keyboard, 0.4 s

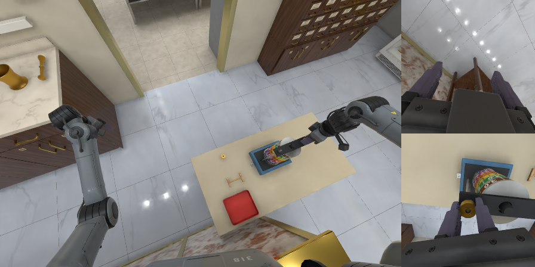R 522 706 242, 1 100 -1, -78 0 -62, 29. L -465 678 244, 0 100 0, 49 0 87, 94. Base. Camera 1009, 0 93 36, 100 0 0

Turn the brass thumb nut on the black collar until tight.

R> e1 x6
